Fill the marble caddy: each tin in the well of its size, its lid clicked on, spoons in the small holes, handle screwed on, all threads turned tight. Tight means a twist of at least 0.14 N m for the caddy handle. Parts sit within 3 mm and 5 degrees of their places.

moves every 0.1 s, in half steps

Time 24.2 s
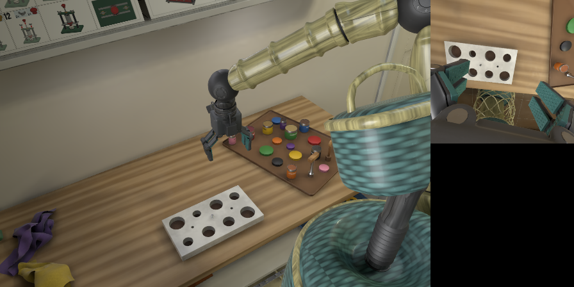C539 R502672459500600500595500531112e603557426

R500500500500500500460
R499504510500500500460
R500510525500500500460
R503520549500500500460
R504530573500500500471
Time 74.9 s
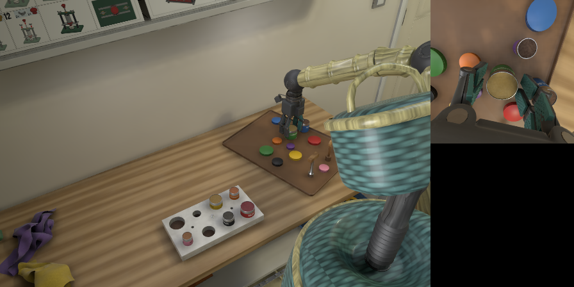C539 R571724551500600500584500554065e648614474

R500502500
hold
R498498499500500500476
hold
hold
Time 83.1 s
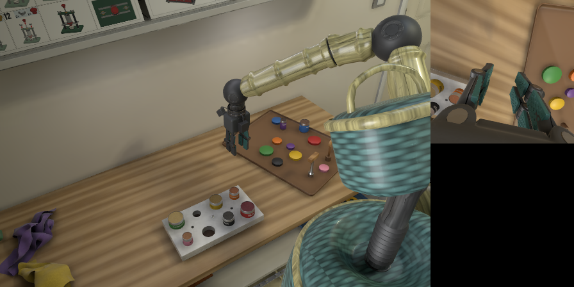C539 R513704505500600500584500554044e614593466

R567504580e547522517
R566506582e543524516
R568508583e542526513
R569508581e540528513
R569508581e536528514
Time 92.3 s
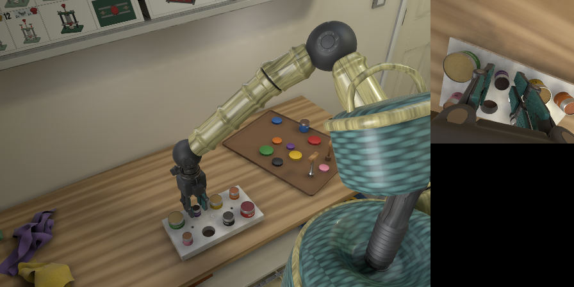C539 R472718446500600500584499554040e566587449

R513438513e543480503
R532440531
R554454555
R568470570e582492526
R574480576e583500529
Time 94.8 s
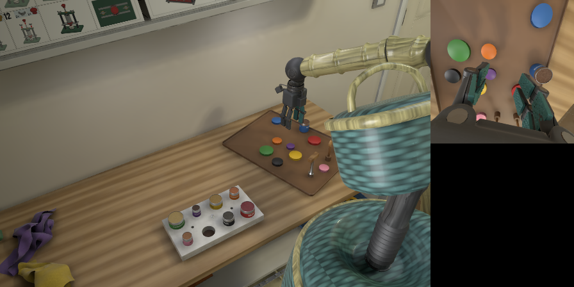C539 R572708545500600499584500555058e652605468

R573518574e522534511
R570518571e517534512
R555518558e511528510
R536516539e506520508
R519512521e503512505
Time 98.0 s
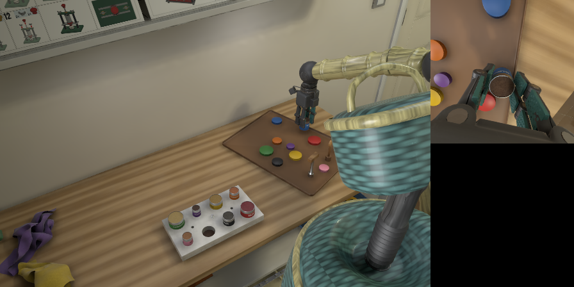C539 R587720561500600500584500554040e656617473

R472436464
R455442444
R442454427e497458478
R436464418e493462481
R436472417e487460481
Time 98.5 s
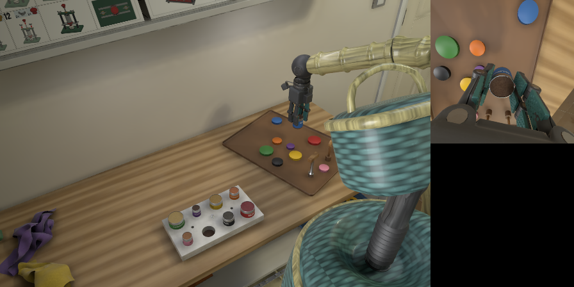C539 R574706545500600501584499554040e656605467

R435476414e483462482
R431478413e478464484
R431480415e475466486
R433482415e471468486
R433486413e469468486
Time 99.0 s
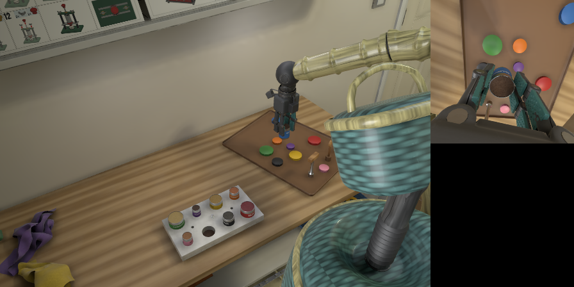C539 R556700521500600501584499554040e649595462

R433486413e464468486
R433488413e460470487
R433490413e456470488
R431492413e453472489
R431494415e449474488
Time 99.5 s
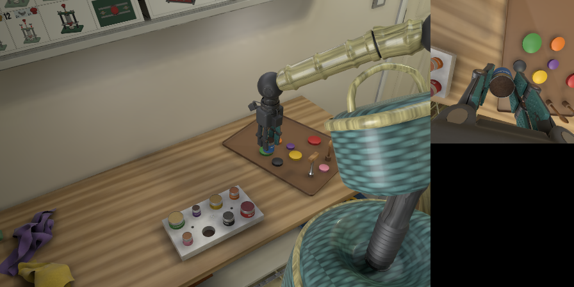C539 R537697497500600501584499554040e637585458

R433496413e445474487
R433496413e444474486
R433496413e442476485
R433500415e438480484
R433502413e434480483
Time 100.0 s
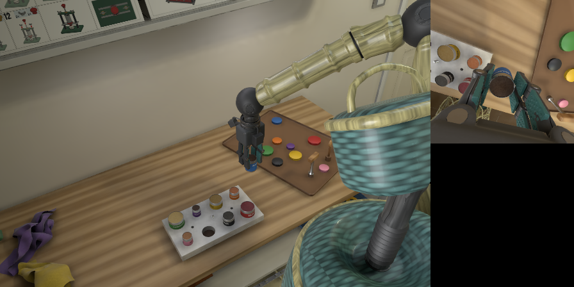C539 R519697473501600501584499554040e620578453

R433502413e432482482
R433504415e428484481
R433508413e426488481
R433512413
R433516415
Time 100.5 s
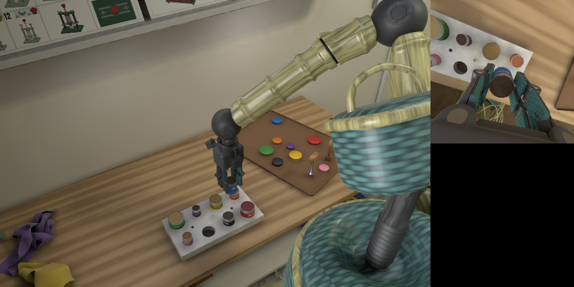C539 R500699450501600501584499554040e599573447

R435520416497500501500
R436528418e419504478
R444540427e419512483
R451548438e423516484
R469544460e442516490
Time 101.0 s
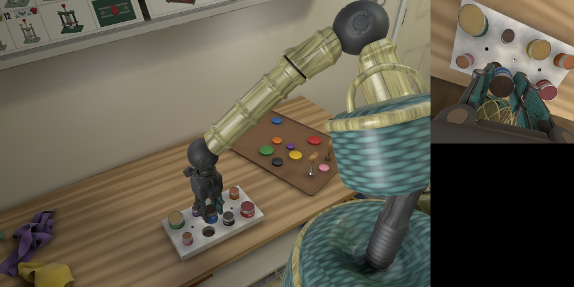C539 R484708429501600500584499554040e576574440

R487536483e465512497
R497520497e487508502
R500506500
hold
hold
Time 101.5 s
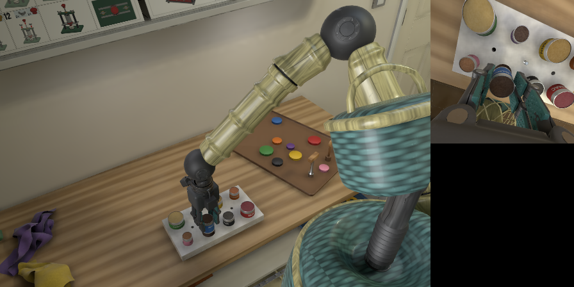C539 R482713426500600500584500554040e571576440

hold
hold
hold
R502500501
hold
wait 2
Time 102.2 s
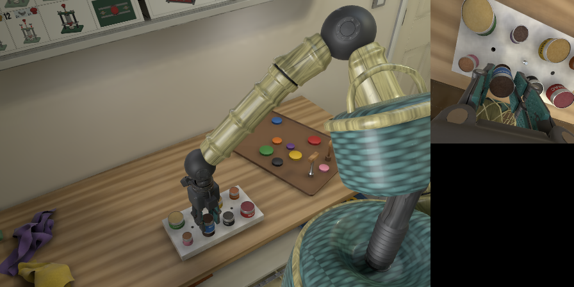C539 R482713426500600500584500554040e572576440

R499508502
R499518502
R500522500
R500522500
R500522500
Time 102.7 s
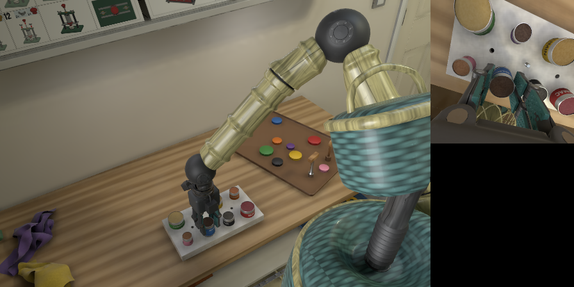C539 R482718427500600500584500554040e569577440

R500522500
R500518500
R501512498e492508506
R501506498
hold
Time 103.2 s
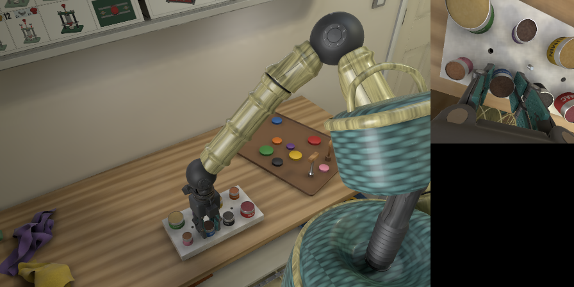C539 R482722427500600500584500554040e566579441

hold
R498500499500500500514
hold
R500500500
hold
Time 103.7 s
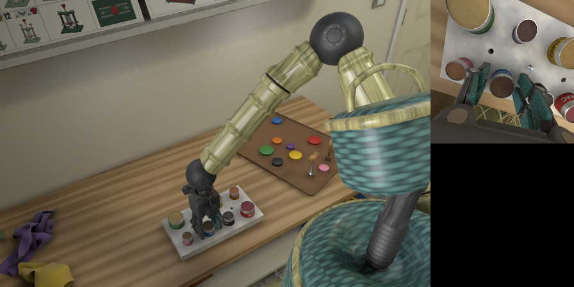C539 R482722427500600500584500554054e566579441

R500496500
R500480500
R502462501
R508446507
R515438519500500500507e553482506
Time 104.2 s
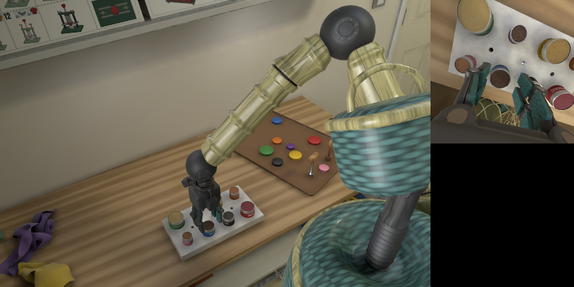C539 R483713428500600500584500554054e571576440

R533448542e569488520
R553468565e577496527
R563484579e580502532
R566492582e578506533
R566500582e574510532
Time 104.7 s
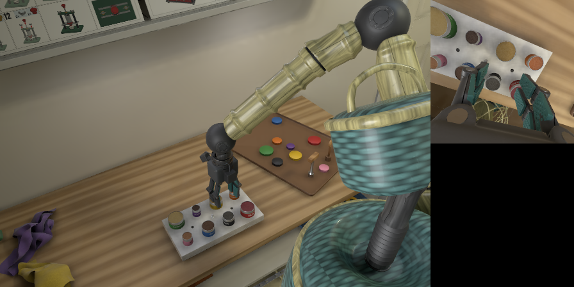C539 R499706447500600500584501554061e592575447

R566506582e571514529
R566510582e567516528
R566510582e565518525
R566512582e564520525
R564514582e560522521
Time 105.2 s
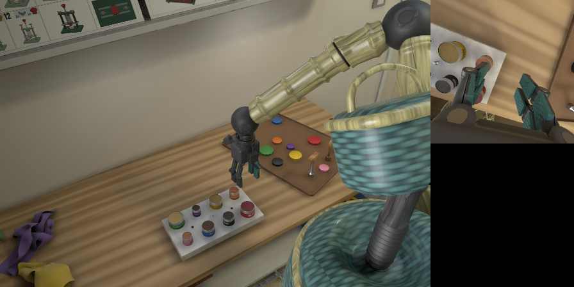C539 R517709470500600499584501554061e612580455

R564516582e558524521
R564518582e557526520
R565520580e555526520
R564522582503500499500e553528519
R564524582e549530518
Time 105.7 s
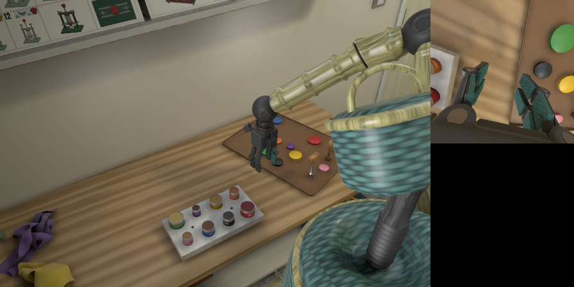C539 R536715493500600500584500554061e629588462

R563526579e547532517
R560528574e541532517
R554528568e533530515
R537526548e521524513
R521520528
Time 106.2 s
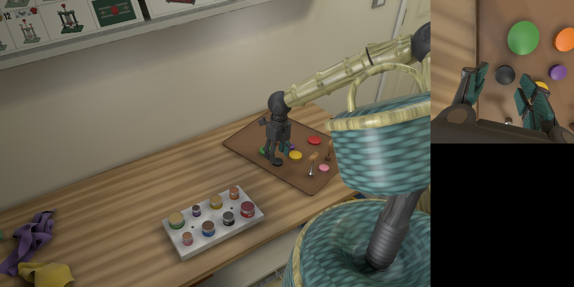C539 R550722510500600499584500554061e640597466

R509512511
hold
hold
R498498499
hold
hold
R498498499
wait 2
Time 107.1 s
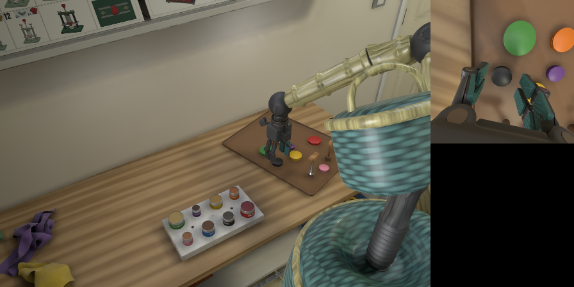C539 R550723511500600500584500554061e640598467

hold
R499516497
R499534497
R499536497
R500526500
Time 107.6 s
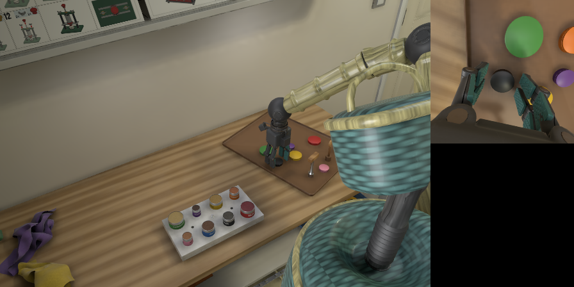C539 R550729510500600500584500554061e637599469

R501512498
hold
hold
R500500500500500500472
hold
hold
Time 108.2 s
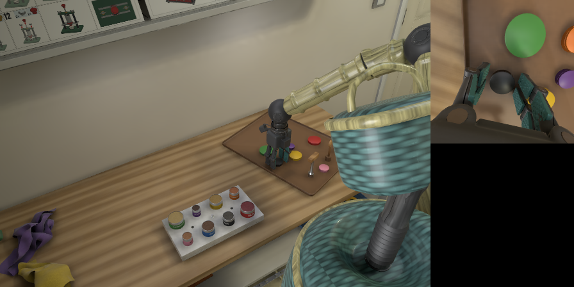C539 R550730510500600500584500554047e637600469

hold
hold
hold
R498480499e510496495
R496460494e514486488
R485448474e504472480
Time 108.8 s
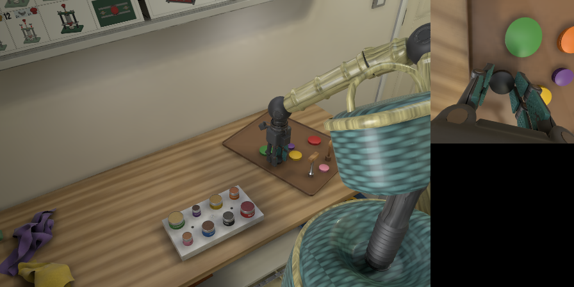C539 R550726510500600500584500554042e639599468

R469446452e491464476
R452452432e476460476
R445462422e465462478
R443472416e458464480
R442478414e454466481
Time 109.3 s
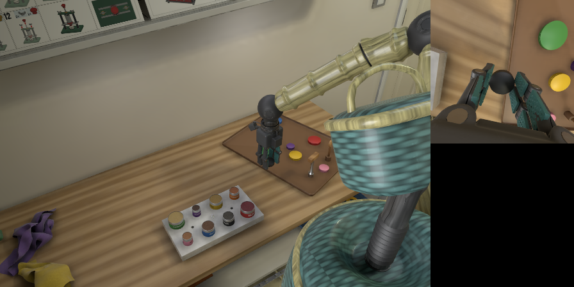C539 R537714492501600501584499554042e631588461

R440484413e449470482
R440484413e448472479
R440488411e445474480
R440490411e442476479
R440492413e438476478
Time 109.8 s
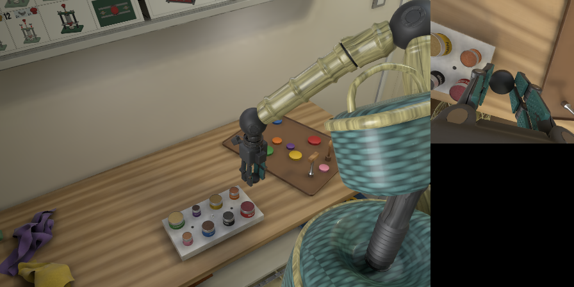C539 R521711467501600501584499554042e615579455

R440494413e436478477
R440496411e433482474
R442500414e433484474
R444502419e433488474
R449506425e436492475
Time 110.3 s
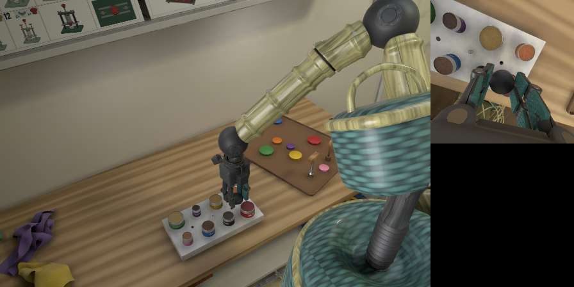C539 R505710444501600501584499554042e596574447

R461510443
R477510467
R490506486
hold
hold
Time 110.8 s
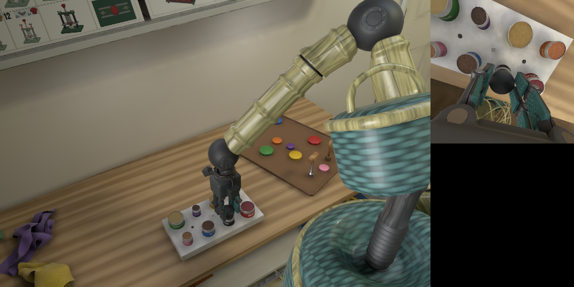C539 R499712435500600500584500554042e587573444

hold
hold
hold
R502502501
hold
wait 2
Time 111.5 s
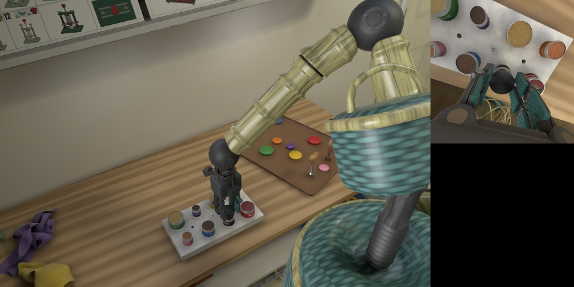C539 R499712435500600500584500554042e587574444

R500508500
R500518500
R501522498
R501520498
R500520500
